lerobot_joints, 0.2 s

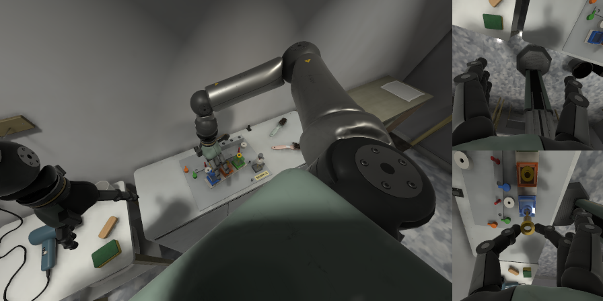R joints 93 48 -112 114 -71 -6 -27, 454 -240 194, -1 0 -100, -100 -3 1, 20, tips 0 -20 144, 23 81 144, 0 18 146, -23 77 146. L joints 122 33 -107 131 -73 21 -83, 391 124 381, 0 0 -100, 0 -100 0, 126, tips 0 76 145, 23 -74 147, 0 -74 147, -23 -74 147. Torso joints 883. Base. Head -39 53. Camera 113 -47 801, 46 -38 -80, -63 -78 0
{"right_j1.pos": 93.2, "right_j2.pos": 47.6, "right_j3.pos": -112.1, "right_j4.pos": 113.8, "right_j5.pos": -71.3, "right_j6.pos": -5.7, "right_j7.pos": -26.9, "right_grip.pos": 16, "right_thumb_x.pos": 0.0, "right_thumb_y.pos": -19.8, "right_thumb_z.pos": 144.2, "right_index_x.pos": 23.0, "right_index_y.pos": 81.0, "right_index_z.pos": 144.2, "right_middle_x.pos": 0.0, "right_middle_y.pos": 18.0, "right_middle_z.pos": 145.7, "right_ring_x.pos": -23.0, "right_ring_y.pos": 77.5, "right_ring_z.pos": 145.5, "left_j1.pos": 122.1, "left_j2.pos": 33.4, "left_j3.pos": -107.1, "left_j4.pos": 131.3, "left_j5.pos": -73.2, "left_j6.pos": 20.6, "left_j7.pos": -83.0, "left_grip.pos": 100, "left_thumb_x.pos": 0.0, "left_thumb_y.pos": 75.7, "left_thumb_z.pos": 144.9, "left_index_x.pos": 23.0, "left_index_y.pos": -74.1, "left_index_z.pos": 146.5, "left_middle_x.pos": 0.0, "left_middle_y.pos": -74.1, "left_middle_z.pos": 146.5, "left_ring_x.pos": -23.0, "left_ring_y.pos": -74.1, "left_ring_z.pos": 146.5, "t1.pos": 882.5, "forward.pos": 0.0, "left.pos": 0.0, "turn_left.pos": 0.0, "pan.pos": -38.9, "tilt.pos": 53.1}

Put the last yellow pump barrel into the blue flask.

{"right_j1.pos": 90.6, "right_j2.pos": 46.9, "right_j3.pos": -112.8, "right_j4.pos": 111.9, "right_j5.pos": -69.2, "right_j6.pos": -7.6, "right_j7.pos": -28.3, "right_grip.pos": 4, "right_thumb_x.pos": 0.0, "right_thumb_y.pos": -12.3, "right_thumb_z.pos": 141.6, "right_index_x.pos": 23.0, "right_index_y.pos": 80.6, "right_index_z.pos": 144.4, "right_middle_x.pos": 0.0, "right_middle_y.pos": 6.6, "right_middle_z.pos": 141.6, "right_ring_x.pos": -23.0, "right_ring_y.pos": 77.4, "right_ring_z.pos": 145.6, "left_j1.pos": 122.1, "left_j2.pos": 33.3, "left_j3.pos": -107.1, "left_j4.pos": 131.2, "left_j5.pos": -73.2, "left_j6.pos": 20.6, "left_j7.pos": -83.0, "left_grip.pos": 100, "left_thumb_x.pos": 0.0, "left_thumb_y.pos": 75.8, "left_thumb_z.pos": 144.8, "left_index_x.pos": 23.0, "left_index_y.pos": -74.1, "left_index_z.pos": 146.5, "left_middle_x.pos": 0.0, "left_middle_y.pos": -74.1, "left_middle_z.pos": 146.5, "left_ring_x.pos": -23.0, "left_ring_y.pos": -74.1, "left_ring_z.pos": 146.5, "t1.pos": 882.5, "forward.pos": -0.1, "left.pos": -0.2, "turn_left.pos": 0.0, "pan.pos": -38.9, "tilt.pos": 53.1}
